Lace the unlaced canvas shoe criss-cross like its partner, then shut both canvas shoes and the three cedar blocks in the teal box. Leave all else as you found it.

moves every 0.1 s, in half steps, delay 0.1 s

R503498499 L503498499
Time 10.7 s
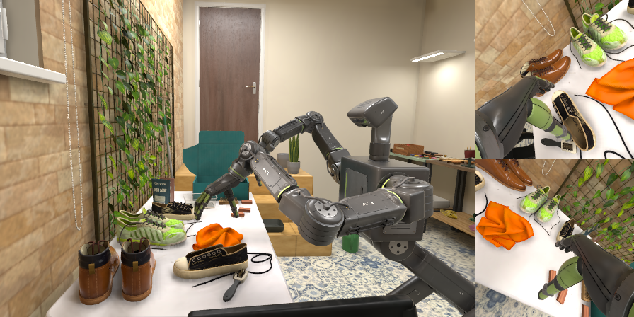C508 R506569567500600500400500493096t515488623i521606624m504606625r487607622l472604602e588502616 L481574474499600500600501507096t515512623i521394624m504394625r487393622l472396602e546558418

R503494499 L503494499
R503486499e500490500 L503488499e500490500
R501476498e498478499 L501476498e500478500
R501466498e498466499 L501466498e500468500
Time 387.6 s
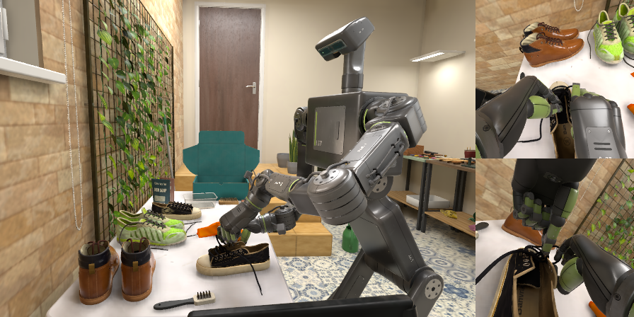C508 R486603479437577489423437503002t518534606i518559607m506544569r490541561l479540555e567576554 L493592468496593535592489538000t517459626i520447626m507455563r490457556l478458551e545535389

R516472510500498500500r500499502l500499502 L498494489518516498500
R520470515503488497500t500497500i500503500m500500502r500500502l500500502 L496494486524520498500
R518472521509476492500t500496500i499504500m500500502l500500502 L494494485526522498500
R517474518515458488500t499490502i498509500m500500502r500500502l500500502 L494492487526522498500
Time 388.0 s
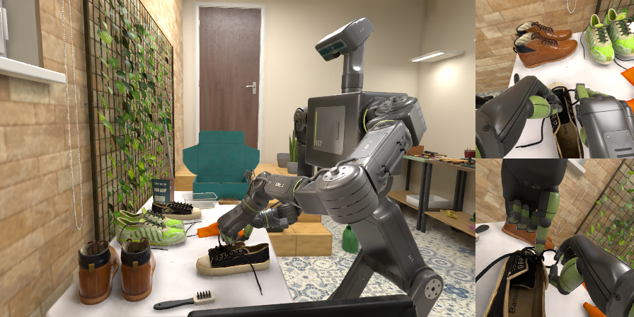C508 R488598481438578487422438499003t518534606i518560608m506543571r490541563l478539557e568575558 L493591467502589546595484527000t517459626i520447626m507455563r490457556l478458551e548532383

R518476510520442484500i499508500m500500502e431462597 L494492487524520498500e516472472
R523474495524432481500t499495500m500500502e395450591 L496494492517514499500
R527474477526428479500t500499499i500502500m500500502r500499501e373440569 L499496497
R531478470528424480500e364432547
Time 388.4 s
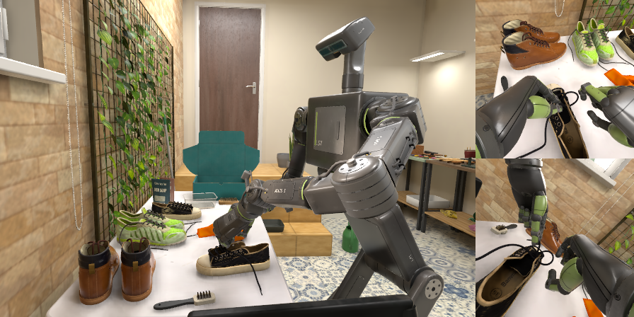C508 R493593482455586477423450460017t517524607i517569608m506543573r490541565l478539559e555568576 L492590465511580559597479511000t517459626i520447626m507455563r490457556l478458551e552527377

R534486474530424485500e365424530
R537498483532426492500e379424514
R538510488534424499500e395428498
R537518489535424503500
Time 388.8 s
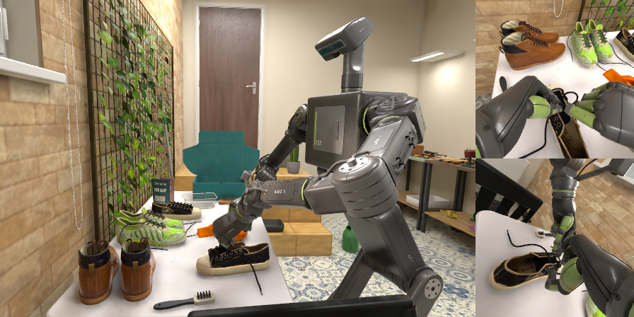C508 R500591476477595479454471416017t517525606i517570608m506543574r490540566l478539559e528553583 L492590465511580559597479510000t517459626i520447626m507455563r490457556l478458551e553527377

R537520491535426503500
R532524492530436504500
R527528490525446502500
R518536489515468501500
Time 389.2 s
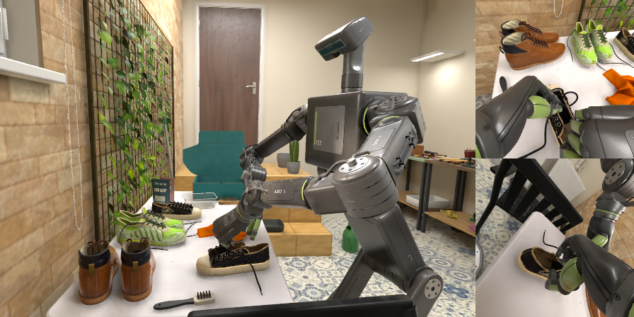C508 R508595475483598492505493400017t517525606i517570608m506543574r490540566l478539559e511541577 L492590465511580559597479510000t517459626i520447626m507455563r490457556l478458551e553527377

R508540490506488500500
R504532493
hold
hold
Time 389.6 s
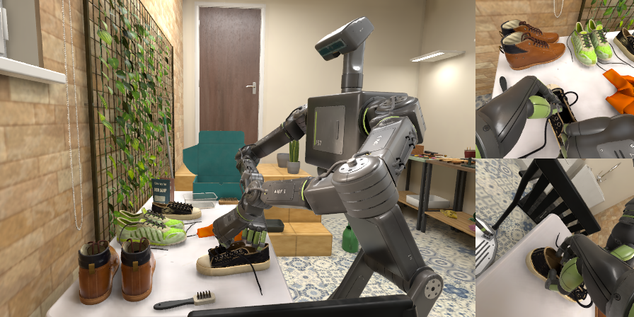C508 R510602472483599496519499402016t517525606i517568606m506543574r490540566l478539559e508542572 L492590465511580559597479510000t517459626i520447626m507455563r490457556l478458551e553527377

Ri499502502
R501506503502500501500i499503503 L501498498
L507488492497498503500
L512478483494498506500
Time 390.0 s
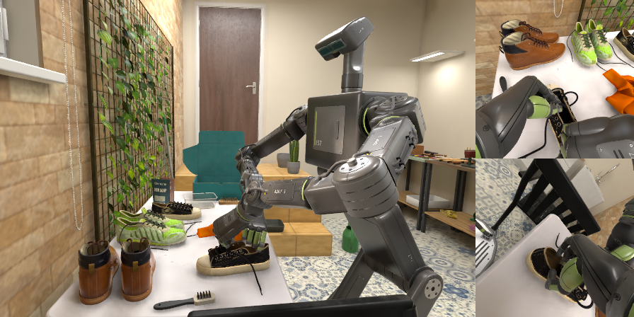C508 R510602472483599496519499402016t517525606i517568606m506543574r490540566l478539559e508542572 L492590465511580559597479510000t517459626i520447626m507455563r490457556l478458551e553527377

Ri499504503 L517472481491498508500
Ri499504503 L518470479491496508500
Ri499504504 L518472479491496508500
L515472480491498508500
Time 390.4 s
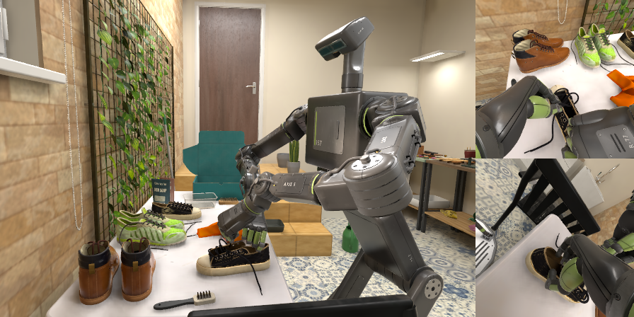C508 R510602472483599495519499402016t517525606i517568606m506543574r490540566l478539559e508542572 L495584460505584554598486514000t517459626i520447626m507455563r490457556l478458551e556526373

Ri499505504 L515472480491498508500
L517472481491498508500
L518474479491496508500
L518474479491496508500
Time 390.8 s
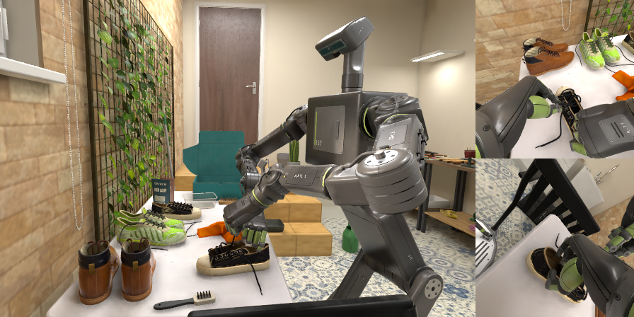C508 R510602472484599495520498402016t517525606i517568607m506543574r490540566l478539559e508542572 L498578455498588548598493516000t517459626i520447626m507455563r490457556l478458551e560523370

R501508503i499506503 L517474481491498508500
L517472481491498508500
L511480487494498504500
hold
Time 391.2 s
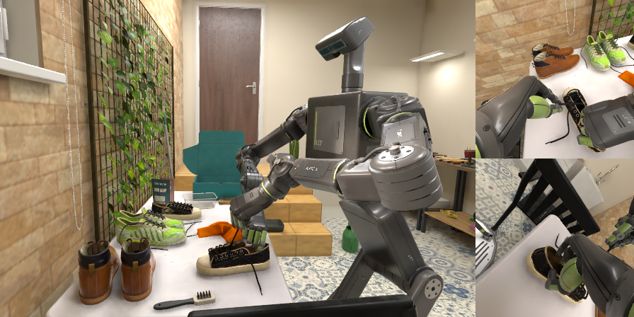C508 R510602472484599495520498402017t517525606i517570608m506543574r490540566l478539559e508542572 L501573451492590542598499519000t517459626i520447626m507455563r490457556l478458551e564521367

hold
hold
Ri499503503
L502494501
Ri499502503 L503484499e496486499
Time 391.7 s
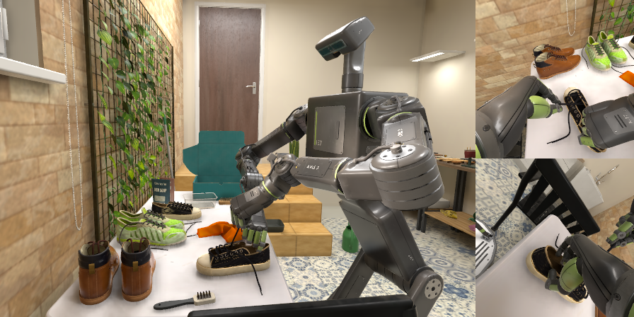C508 R510602472484599495520498402017t517525606i517571608m506543574r490540566l478539559e508542572 L501573451492590542598499519000t517459626i520447626m507455563r490457556l478458551e564521367

L503478499e495480496
L502476501e497486497
Ri500500501 L504478501e499490497
L502484501
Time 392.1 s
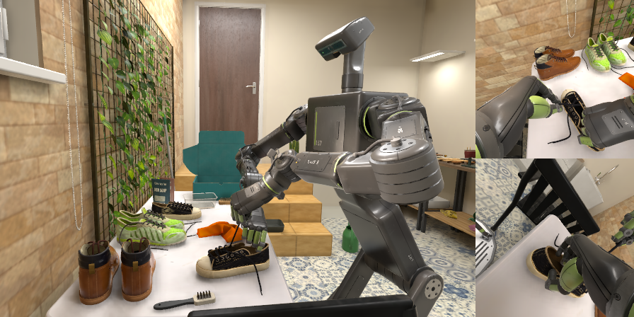C508 R510602472483598495519498402018t517524606i516571609m506543574r490540566l478539559e508542572 L501570450492590542598499519000t517459626i520447626m507455563r490457556l478458551e564518366

Ri500500501
Ri500500501
hold
hold
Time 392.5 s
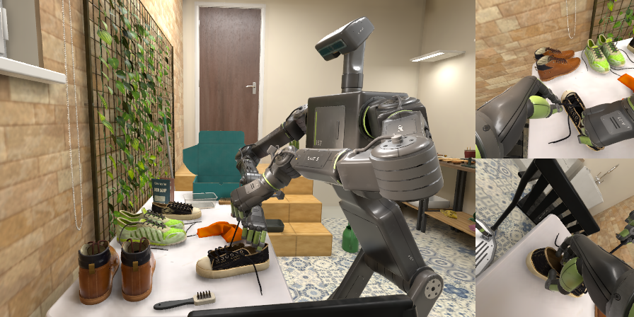C508 R510602472483598495519498402017t517524606i517570608m506543574r490540566l478539559e508542572 L501568450492590542598499519000t517459626i520447626m507455563r490457556l478458551e564517366

L503498499499500502500
hold
hold
hold
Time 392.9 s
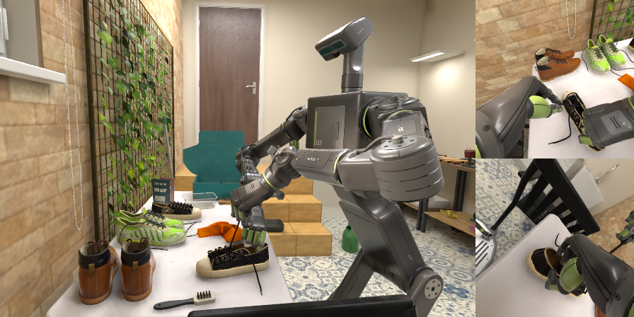C508 R510602472483598495519499402017t517525606i517569608m506543574r490540566l478539559e508542572 L501568450492591542598500519000t517459626i520447626m507455563r490457556l478458551e564517366

L480506504494520500500
L457514509490540499500
Ri500502501 L446518509487548500500
L447520507487546500500
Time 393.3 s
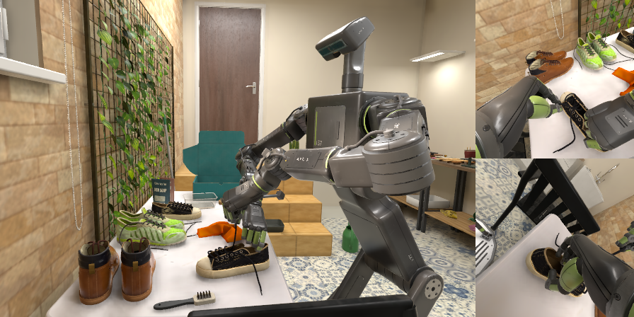C508 R510602472483598495519499402016t517525606i517569608m506543574r490540566l478539559e508542572 L495571451500593538600500500000t517459626i520447626m507455563r490457556l478458551e561515367

L449522506489544501500e449464525
L449524506490540503500
L450528504490538505500
R505502504t500505500i500496501 L453534503492536504500
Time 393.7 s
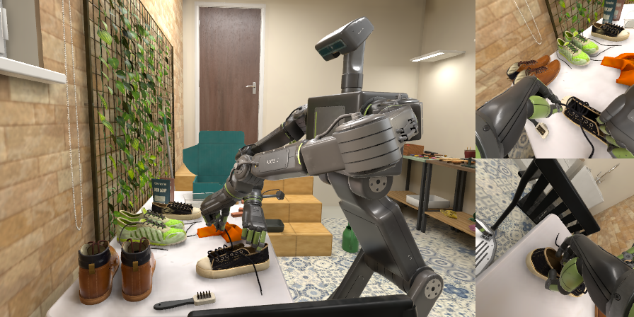C508 R510602472483598495519499402017t517525606i517569607m506543574r490540566l478539559e508542572 L484576452509595528595500469000t517459626i520447626m507455563r490457556l478458551e550508372

R502482511 L453536503492534504500
R497460520503504499500i501495500 L453536501492534506500
R482450523500520494500i501496499 L462536500492532506500
R471458524499536485500 L471538499494528504500
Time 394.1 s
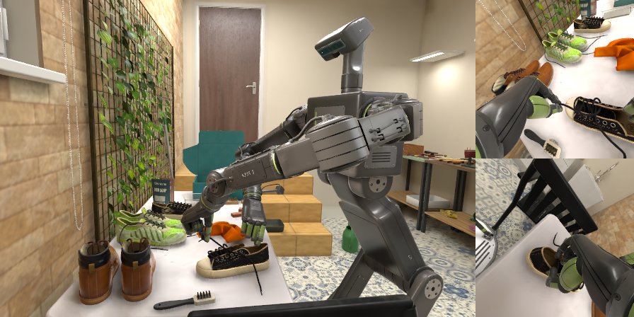C508 R509597475484599497516499401010t517529606i518565608m506543574r490540566l478539559e507540574 L473585452513597520584500446000t517459626i520447626m507455563r490457556l478458551e541509381

R464468524497550478500t500501500i500498500 L485542493494518504500
R461474523498556476500t500499500i500499500 L500546487494506504500e499522510
R459476522498556476500t500502499i500496499m500500498r500501499l501500499 L510548482494498504500
R459474522496556475500t501500500i500499500m500500499r499500500l501500500 L515550482494496504500
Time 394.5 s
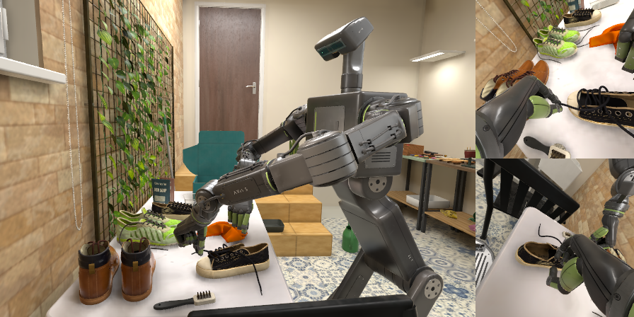C508 R501591481500600498479498402008t517530606i518563608m506543574r490540566l478539559e510537580 L470595450512598514578499438000t517459626i520447626m507455563r490457556l478458551e538516386

R459476526491556476500t501503499i501497499m500500499r500500499l500500499 L515548480496496505500
R459474526488558479500t500500501i500502501m500500501r500500501l500500501 L515544482496496505500
R461476527485556482500 L510528489497498503500t499487495i499514494m500501502r500501502l500501501
R461476527483556482500e520492528 L503504497t498500498i497502498m500502507r500504504l500501503
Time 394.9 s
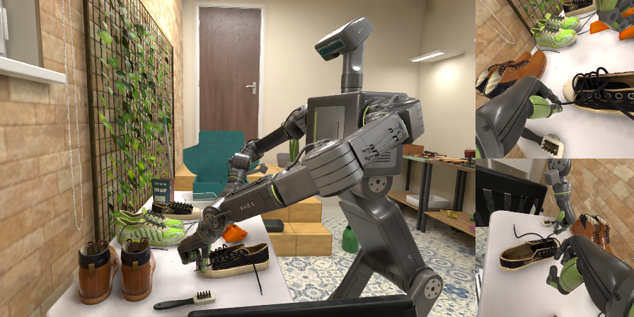C508 R493585486514598487440498420006t518532606i518562608m506543573r490540566l479539559e514536586 L473605446509599512580500440000t517459626i520447626m507455563r490457556l478458551e540521385

R461476527483558482500e519492525 L499478496t499508499i497493499m500500508r500502508l501503506
R464478524485554482500 L499458491t500510499i498491499m500500506r500501507l501502507
R478486514491534490500 L496448486t500510499i498491500m500500506r500500505
L498448487t500504499i499496500m500500502e503468486
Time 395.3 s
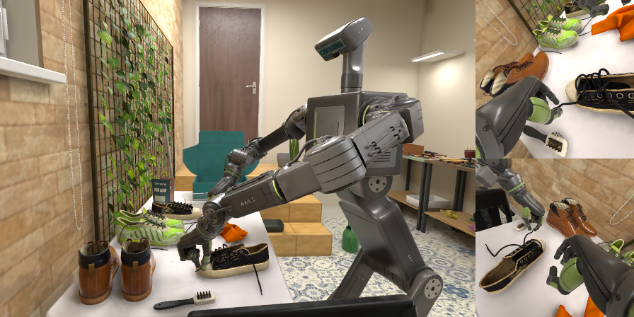C508 R485581491518594469413500450007t517531607i518563608m506543574r490540566l479539560e518535592 L472600445508599511580500440003t515466624i516440625m507456571r490460564l479461558e541519384

R503498499 L498448487t500501500m500500502r500500501l500500501
R503498499500500500500 L498454487i500501500
L499470491
Lt500499500
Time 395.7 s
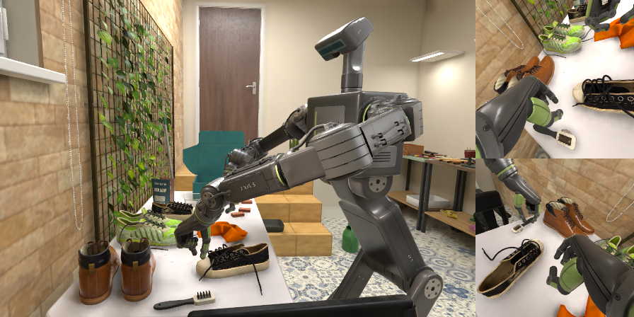C508 R484581491517593468412500452007t517531607i518563608m506543574r490540566l479539560e519535592 L471590442508599511580500440006t515468624i516438625m507456574r490460566l479461559e542513380

hold
hold
hold
hold
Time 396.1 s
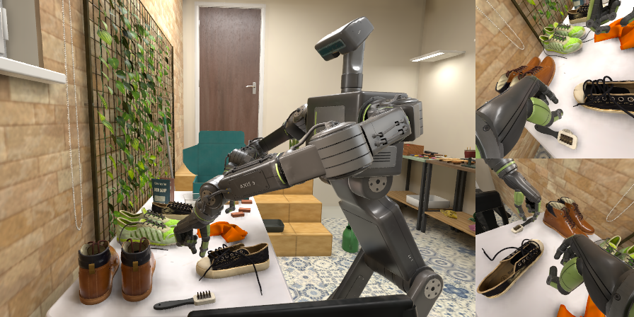C508 R484581491517593469412500452007t517531607i518563608m506543574r490540566l479539560e519535592 L471589442509599511580500440006t515468624i516439625m507456574r490460566l479461559e542512380

Rt500499501i499501502
Rt501494508i498509511
Rt501479517i497525517
Rt498465516i497534513
Rt498467508i500528504
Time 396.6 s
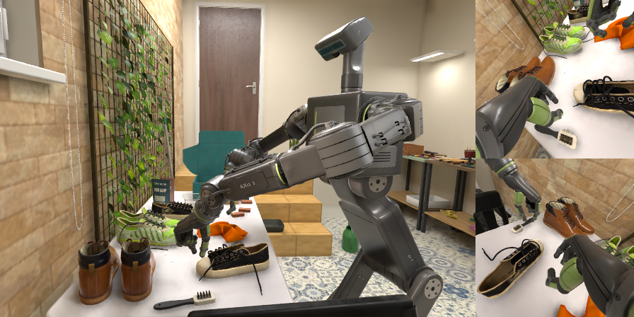C508 R484581491517593469412500452020t518524616i516574620m506543574r490540566l479539560e519535592 L471590442509599511580500440006t515468624i516439625m507456574r490460566l479461559e542512380

hold
Rt499490498i501507498
Ri500504499
Rt499497499
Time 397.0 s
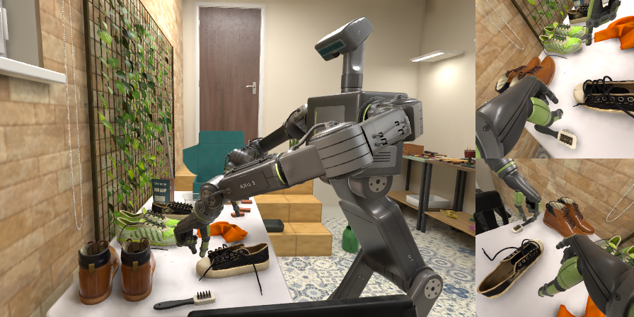C508 R484581491517593469412500452066t516491624i515602624m506543574r490540566l479539560e519535592 L471590442509599511580500440006t515468624i516439625m507456574r490460566l479461559e542512380

Ri500502500
hold
Rt500499500
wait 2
Lt499505501i499493502
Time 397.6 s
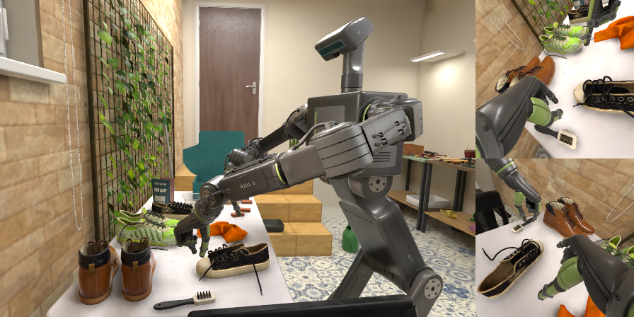C508 R484581491517593469412500452072t515487623i515606624m506543574r490540566l479539560e519535592 L471590442509599511580500440006t515468624i516439625m507456574r490460566l479461559e542512380

Lt499518503i498479503
Lt500533501i499465500
Lt501537498i500464497
Lt501528496
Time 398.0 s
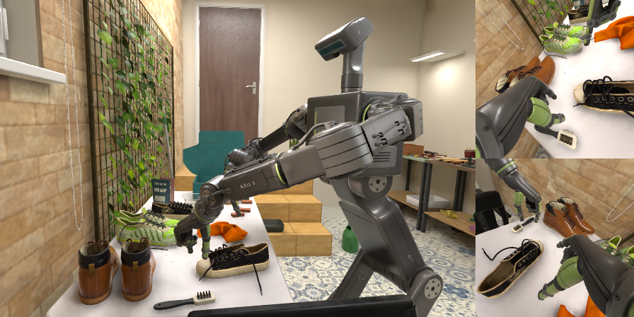C508 R484581491517593469412500452072t515487623i515606624m506543574r490540566l479539560e519535592 L471590442509599511580500440032t514484627i514419628m507456574r490460566l479461559e542512380

Li501489497
hold
hold
hold
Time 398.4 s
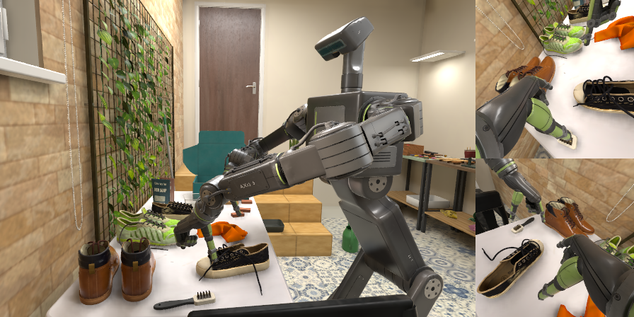C508 R484581491517593469412500452072t515487623i515606624m506543574r490540566l479539560e519535592 L471590442509599511580500440072t515512623i515395623m507456574r490460566l479461559e542512380

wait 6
Rt500509502i500491502 L520498503500530500500t500486501i500515501e509528499
Rt500512502i500488502 L538498507500558500500t500483499i500518497e512546502
Rt500511501i500487501 L546498507502570501500t500485497i500516494e506540508
Rt500511500i500488500 L546496507502574501500t500489491i501514483
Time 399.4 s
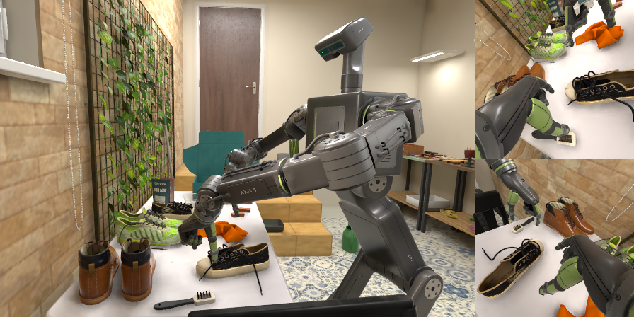C508 R484581491517593468412500452057t515497625i515596626m506543574r490540566l479539560e519535592 L476590442512599508561500421049t515498623i515411623m507456574r490460566l479461559e544517380

Rt500509500i500489500 L545500509501574498500t500488484i501511486
Rt500510500i500488500 L545500509501574498500t500489486i501510491
Rt500510500i500489500 L545498509500574500500t501489491i501510498
Rt500509500i500489500 L545498509500574500500t501490497i501512500e472500533
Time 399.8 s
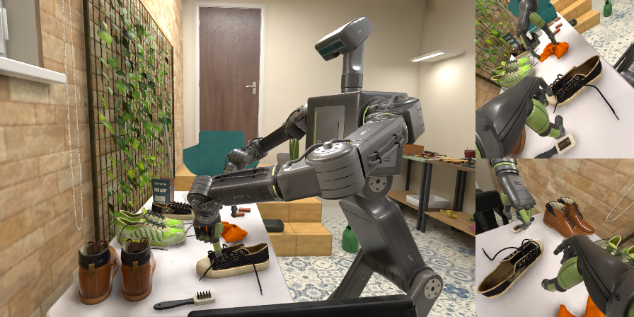C508 R484581491517593469412500452038t515509625i515581626m506543574r490540566l479539560e519535592 L485590444515599502511500401028t516484608i516425608m507456574r490460566l479461559e542521384

Rt500509500i500488500 L547498510500574500500t501488499i501510500e470492532
Rt500509500i500488500 L550500509500574500500i501505500
Rt500509500i500489500 L550506509501572498500i501503500
Rt500511500i500494500 L548512508499572497500i500501500
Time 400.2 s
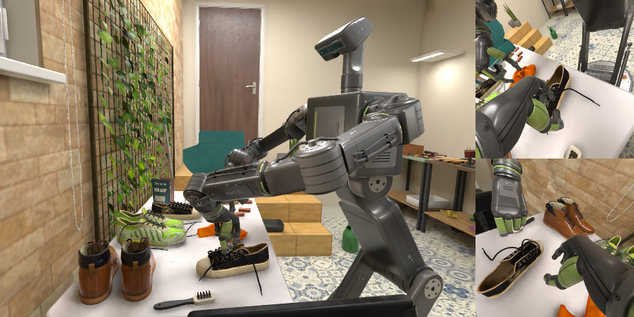C508 R484581491517593468412500452020t515520625i515567626m506543574r490540566l479539560e519535592 L495590445514599494457500410010t517471606i518436608m507456574r490460566l479461559e536521390

L546520507498574499500t500504500i500504499
Rt500505498i501494498r500500499l500500499 L544528507500572500500t500502500i499500500e478504539
Rt500504500i500499500r499500500l500499500 L546538507500572500500t501500500i500502500e481506538
Rt500503499i500496499 L546542507498572499500t501495499i501503499m500501498r500500498l500499499
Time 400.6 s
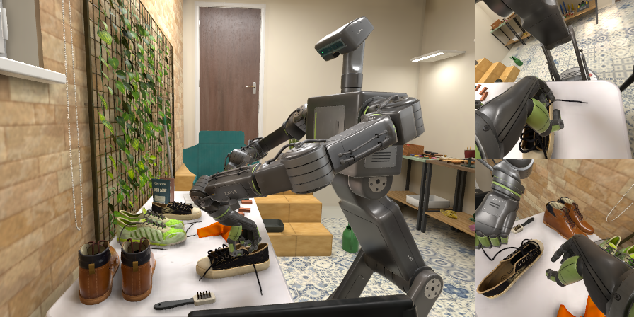C508 R484581491517593468412500452007t515529624i516560625m506543574r490540566l479539559e519535592 L505595446509599487416500445011t517473606i518438608m507456574r490460566l479461559e532523398

Rt500507499i500494499m500500498r500500498l500500499 L548548508498574499500t500499500i500500499m500501500r500500501l501500500
Rt500502500i500501500m500500501r501500500l501500500 L546544507498570499500t500498500i500498500r500500501l500500501
Rm500500501 L533530503500544500500
Ri499505501r500500501 L513508500500516500500
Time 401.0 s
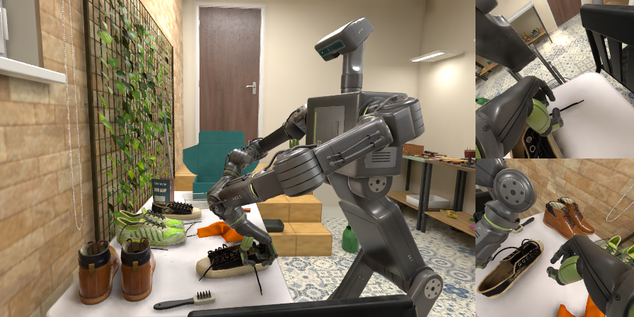C508 R484581491517593468412500452002t515533624i516558625m506543574r490540565l479539559e519535592 L514605448502598483400501495007t518469606i518438607m507457574r490460566l479461560e530527406

hold
L501498498
hold
hold
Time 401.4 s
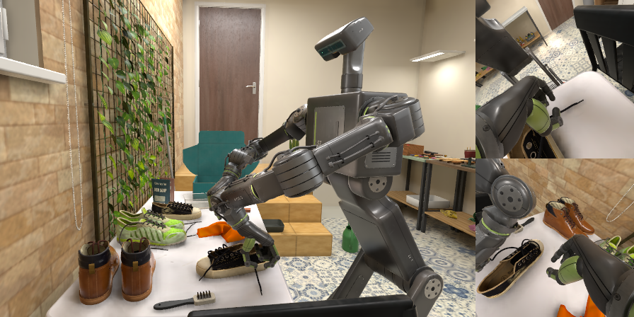C508 R484581491517593468412500452005t515532624i515561625m506543575r490540566l479539560e519535592 L514606448501598483400501498007t518469606i518437608m507457574r490460566l478461560e530527407

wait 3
L499522496496502501500
L497544490491504501500e496518530
R503498499 L498546493e496518530
L498534495496500501500
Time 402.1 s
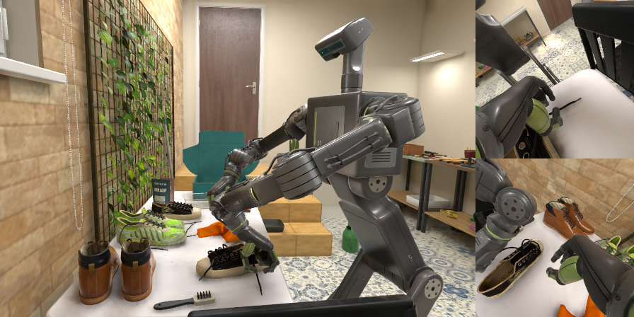C508 R484581491517593469412500452005t515532624i515561625m506543575r490540566l479539560e519535592 L514611447501598479400500499007t518469606i518437608m507457574r490460566l478461560e529529410

L501526496
L503522499
L503512499
hold
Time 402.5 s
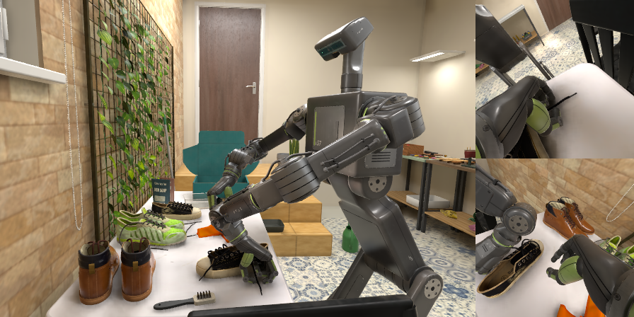C508 R484581491517593468412500452005t515532624i515561625m506543575r490540566l479539560e519535592 L513617446501597477400500499007t518468606i518437608m507457574r490460566l478461560e530532413

R503498499 Lt499496501i500504501
hold
Li500505501
Li501505500
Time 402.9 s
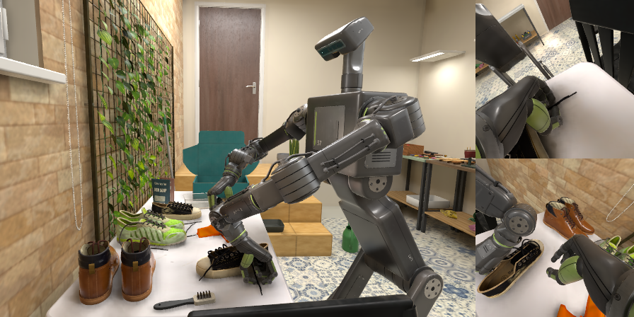C508 R484581491517593468412500452005t515532624i515561625m506543575r490540566l479539560e519535592 L513617446500597477400500499002t518466606i518440608m507457574r490460566l478461560e530532413

Lt500499500i501505500
Lt500503500i500505500
Li500505500
Li500504500
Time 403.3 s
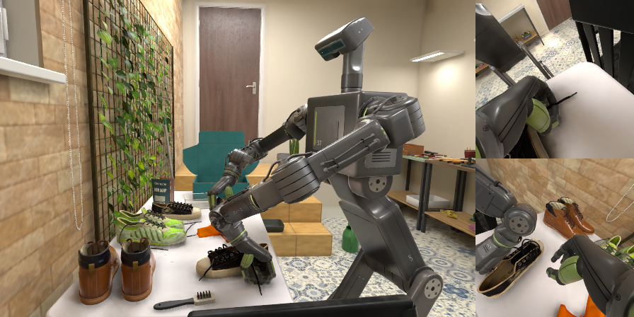C508 R484581491517593468412500452005t515532624i515561625m506543575r490540566l479539560e519535592 L513617446500597477400500499000t517464606i519446608m507457574r490460566l478461560e530532413

Lt500502501i501504500
Li501504499
Lt500500501i500501500
Lt500497500i500502499m500499499r500500499l501500499
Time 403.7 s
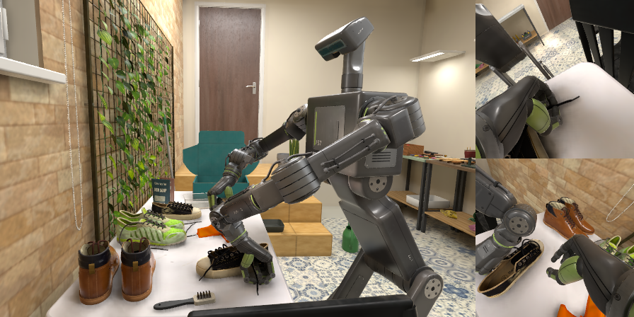C508 R485581491517593468412500452005t515532624i515561625m506543575r490540566l479539560e519535592 L513617446500597478400500499000t518467605i520450607m507457574r490460566l478461560e530533413

Lt500494498i500504497m500500497r500500497l501500497
Lt500494498i501506497
Lt500494498m500500497r500500497l501500497
Li501506497m500500497r500500497l501500497
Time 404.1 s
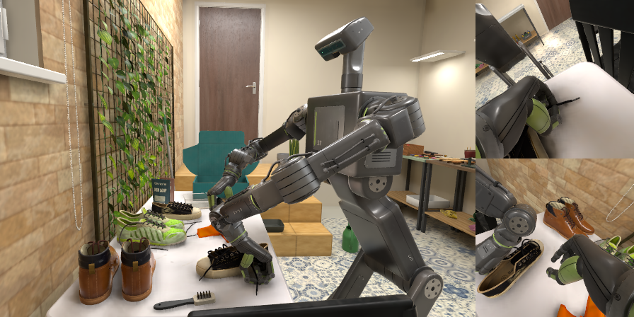C508 R484581491517593468412500452005t515532624i515561625m506543575r490540566l479539560e519535592 L513617446500597477400500499000t518464605i519450607m507457571r490460564l479461558e530533413

Lt500494498m500500497
Lm500500497r500500497l500500498
Lm500500497r500500497l500500498
Lm500500497l500500498
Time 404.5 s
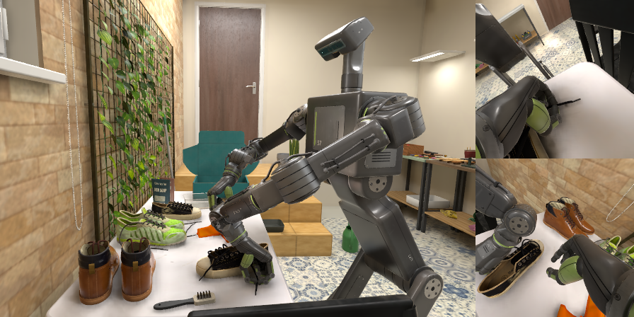C508 R484581491517593468412500452005t515532624i515561625m506543575r490540566l479539560e519535592 L513617446500597477400500499000t518464605i520451607m507457568r491460561l479461555e530533413

L503500499m500500497r500499497l500499498
L503496499
L503492499m500499498r499499498l500499499
L503488499i501506496r499499499l500499499
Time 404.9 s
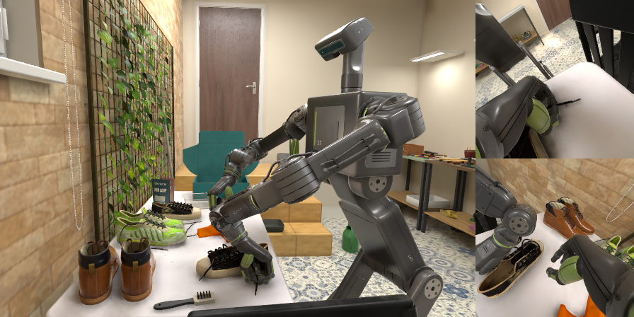C508 R484581491517593468412500452005t515532624i515561625m506543575r490540566l479539560e519535592 L513617446500597478400500499000t518464605i519450607m507456564r491459557l479460552e530533413

L503484499t500496499i501505497
L503476499t500498499i500503498r500498500l500499500
L503478499i499503498m500500502r500499501l500500501
L503488499r500500502l500500502
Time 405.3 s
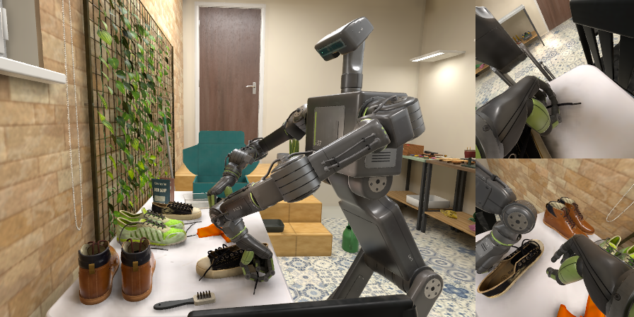C508 R484581491517593468412500452005t515532624i515561625m506543575r490540566l479539560e519535592 L513614446500597478400500499000t518464606i520450608m507455563r490458557l478459551e529531412

L503496499m500500503
hold
Lr500500501
hold
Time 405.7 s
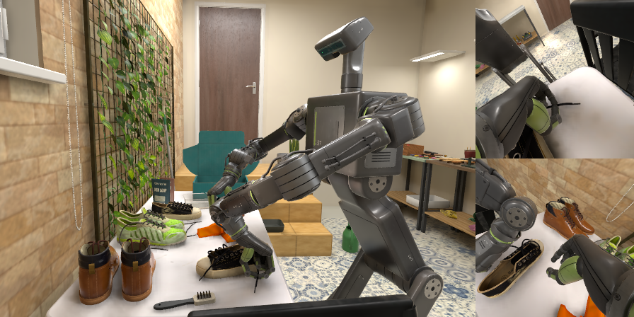C508 R484581491517593468412500452005t515532624i515561625m506543575r490540566l479539560e519535592 L513613446501597478400500499000t518464606i519450608m507456566r490458558l478459553e529530411

hold
L500470500
L498442499500498500500
L488438498503476499500
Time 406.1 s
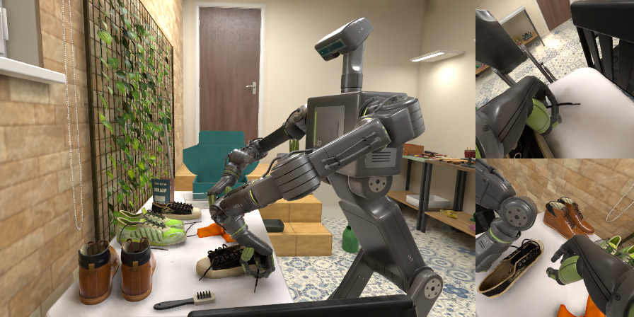C508 R484581491517593468412500452005t515532624i515561625m506543575r490540566l479539560e519535592 L513611446501597477400500499000t518464606i519450608m507456566r490458559l478459553e529529410

L480450495506452496500e503482472
L471460492508434494500t500496499i501504497e508488469
L467468493511428493500t500497499i501504498e515498467
L465472492511424493500e518502466
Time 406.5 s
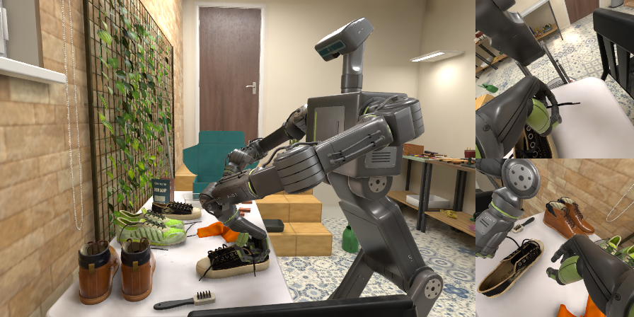C508 R484581491517593468412500452005t515532624i515561625m506543575r490540566l479539560e519535592 L509600446509598482405503469000t518464606i519450608m507456566r490458559l478459553e530525404

L467474493509424492500t501496499e520504465
L467472493509424492500t500497499m500500499r500500499e527504458
L467472491510424495500e533504452
L470472490510424497500t500496499i500505497e540502444
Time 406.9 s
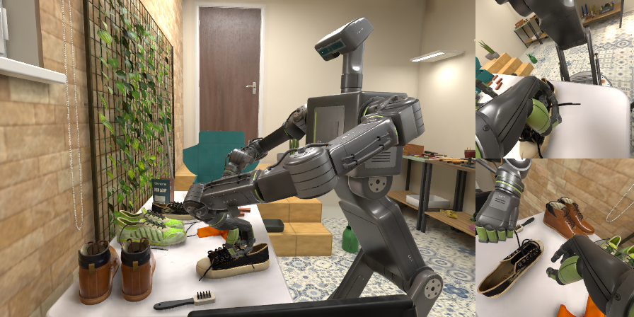C508 R484581491517593468412500452005t515532624i515561625m506543575r490540566l479539560e519535592 L502594446521598498438512423000t518464606i520451608m507456566r490458559l478459553e534525396

L472472490511426499500t500495498l501500499e548500440
L471474492511424504500t500496499e557502437
L471472492511424506500t500495498i501505496m500500499r500499499e563498439
L473474493509426505500i502506496m500500498r500499498l500499499e563496445
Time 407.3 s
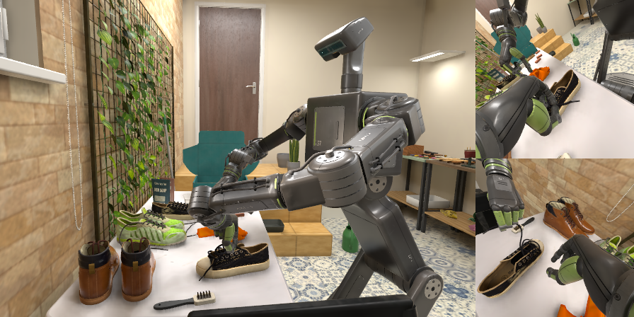C508 R484581491517593468412500452005t515532624i515561625m506543575r490540566l479539560e519535592 L494588445517597517490519402000t517464606i519450608m507456565r490458558l479459553e545525383

R504500495501504498500 L473474493509424505500t501494497e561496451
R508506471499524489500 L477478494510424508500t501493497i502507495l500499499e560486453
R514512448500542481500 L483484494508428507500
R512514453501536485500 L491490497507448504500m499499499
